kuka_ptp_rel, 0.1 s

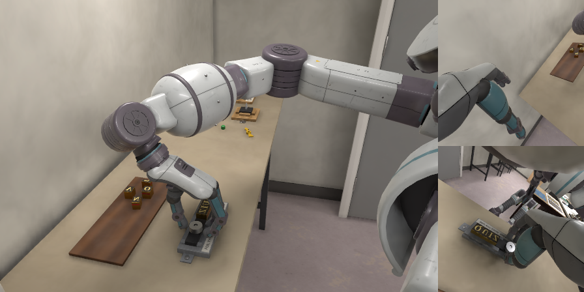R joints 133 -6 -95 80 130 -104 -117, 543 241 44, 0 0 -100, -90 -43 0, 38, tips 21 29 153, 34 87 154, 9 88 154. L joints 40 77 43 105 82 -102 6, 542 649 266, 0 0 -100, -100 0 0, 119, tips 21 14 152, 30 -130 154, 6 -130 154. Torso joints 282. Camera 152 637 519, 56 -68 -46, -77 -63 -1

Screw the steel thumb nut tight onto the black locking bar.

R: PTP_REL {A1 -0.06, A2 -0.10, A3 0.04, A4 0.04, A5 -0.02, A6 0.07, A7 0.15}
R: GRIP(37.7)
